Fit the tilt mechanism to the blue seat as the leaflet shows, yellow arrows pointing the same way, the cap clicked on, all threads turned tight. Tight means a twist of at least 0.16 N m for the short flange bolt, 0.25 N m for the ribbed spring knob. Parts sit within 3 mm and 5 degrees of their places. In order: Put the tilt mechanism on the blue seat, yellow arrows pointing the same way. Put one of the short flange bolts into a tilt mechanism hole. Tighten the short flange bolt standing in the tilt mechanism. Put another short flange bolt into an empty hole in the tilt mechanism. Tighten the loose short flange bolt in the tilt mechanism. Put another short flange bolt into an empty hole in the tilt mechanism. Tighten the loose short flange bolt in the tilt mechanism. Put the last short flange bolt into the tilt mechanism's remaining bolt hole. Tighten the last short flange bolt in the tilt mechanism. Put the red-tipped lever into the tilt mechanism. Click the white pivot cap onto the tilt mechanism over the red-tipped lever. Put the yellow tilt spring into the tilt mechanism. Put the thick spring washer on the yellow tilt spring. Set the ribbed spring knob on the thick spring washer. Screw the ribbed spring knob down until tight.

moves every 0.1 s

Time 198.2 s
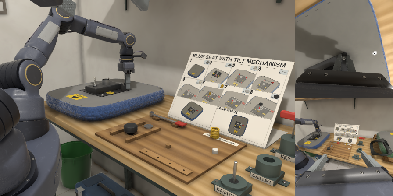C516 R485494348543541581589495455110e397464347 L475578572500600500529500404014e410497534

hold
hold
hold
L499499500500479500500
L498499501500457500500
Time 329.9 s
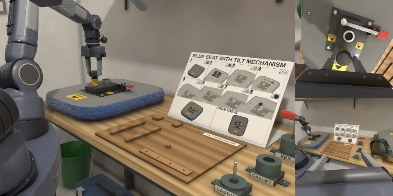C516 R485494348543541581589495455110e397464347 L437559559500600500590500455055e396466501

L500499500501443500500
L500499499501444500500
L499499499500444500500
L499500500500443499500
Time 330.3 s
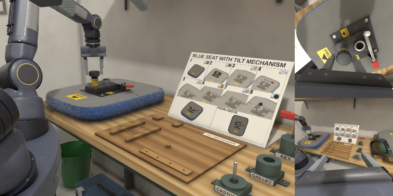C516 R485494348543541581589495455110e397464347 L437558559500600500593500538055e397466501

L500500500500445499500
L500499500500445500460e499501501
L500499500500445500460
L499500500500448500460
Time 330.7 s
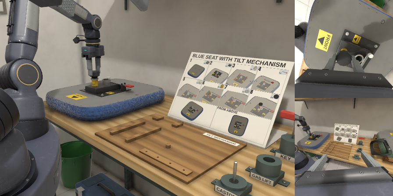C516 R485494348543541581589495455110e397464347 L437558559500600500535500594046e397466501

L500499499500468500460
L500499499500492500490
L500499499500521500490
L500500499500544500490
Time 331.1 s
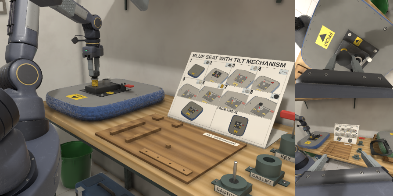C516 R485494348543541581589495455110e397464347 L437558559500600500538500593045e397466501

L500500499500555500500
L500499499500557500500
L500499499500556500500
L500499499500555500500
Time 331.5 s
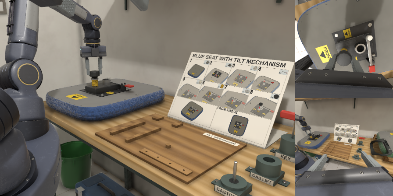C516 R485494348543541581589495455110e397464347 L437558559500600500594500533045e396466501

L500500499500555500500
L500500499500557500500
L500500499500556500500
L500500499500556500500
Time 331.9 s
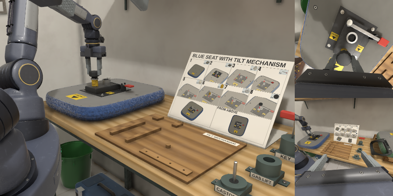C516 R485494348543541581589495455110e397464347 L437559559500600501592500462045e396467501

L500500499500556500500
L500500499500557501500
L500500499500556501500
L500500499500555501500
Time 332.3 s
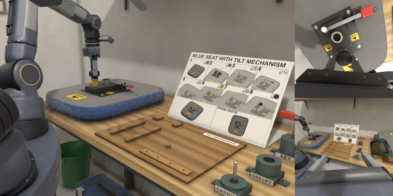C516 R485494348543541581589495455110e397464347 L437559559500600500524500403045e395467502

L500500499500557501500
L500500499500557501500
L500500499500556500500
L500500499500555500500
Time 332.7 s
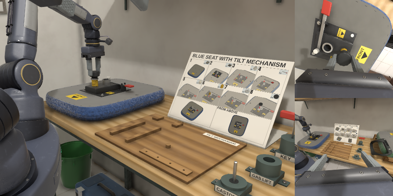C516 R485494348543541581589495455110e397464347 L437559559500600500443500418045e395467502

L500500499500556500500
L500500499500556500500
L500500499500556500500
L500500500500553500510
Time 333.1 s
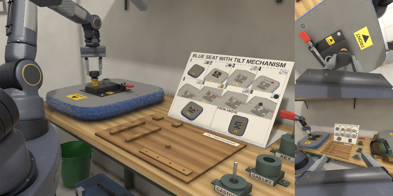C516 R485494348543541581589495455110e397464347 L437559559500600500401500487045e394467502

L500499500500533501500
L500499500500511501500
hold
hold
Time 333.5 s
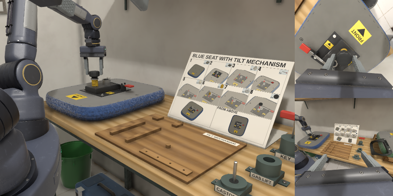C516 R485494348543541581589495455110e397464347 L437559559500600500400500506055e394467502

hold
L499500499
hold
hold
hold
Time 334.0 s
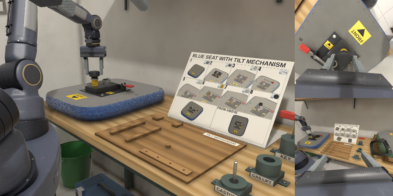C516 R485494348543541581589495455110e397464347 L437559559499600500400499506055e394467502

L500499500500478499500
L500499500500456499500
L499499500500449500500
L499500500500448500500
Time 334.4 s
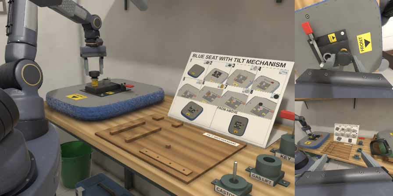C516 R485494348543541581589495455110e397464347 L437558559500600500415500448055e395467502

L499500500500448500500
L500500499500448500500e498501501
L500499499500448500500
L499499500500448500500
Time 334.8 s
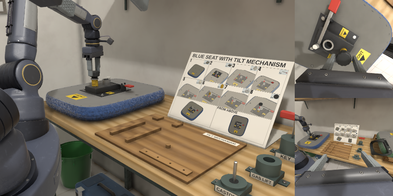C516 R485494348543541581589495455110e397464347 L437559559500600500476500403055e394467502

L500499500500448500500
L500500500500447500500
L500500499500447500500
L500499499500448500500
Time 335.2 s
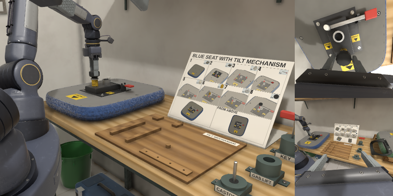C516 R485494348543541581589495455110e397464347 L437559559500600500552500415055e395467502

L499499499500447500500
L499500500501448500500
L500500500501449500500
L500499500500449500500
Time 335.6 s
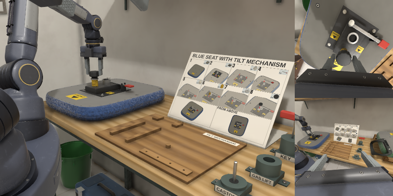C516 R485494348543541581589495455110e397464347 L437559559499600500597501477055e396467501

L500499499500448499500
L499500500500448499500
L499499500500448500500
L499500500500452500500
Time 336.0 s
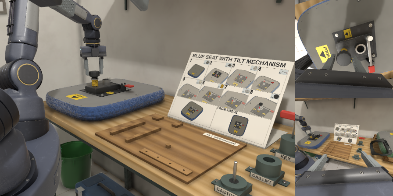C516 R485494348543541581589495455110e397464347 L437559559500600500585500552055e397467501

L500500499500470500500
hold
L500499500500498500500
hold
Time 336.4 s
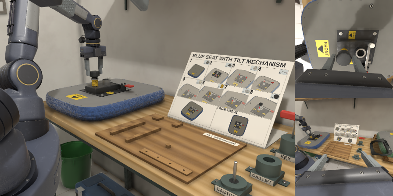C516 R485494348543541581589495455110e397464347 L437559559500600500575500567055e397467501

hold
L500499499500501500497
hold
hold
hold
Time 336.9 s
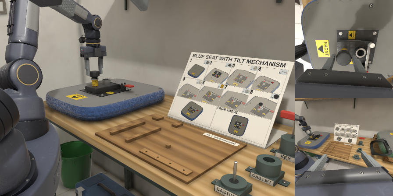C516 R485494348543541581589495455110e397464347 L437559559500600500575500566055e397467501

L499500500
L499500500500500500497
hold
L500499499500500500497
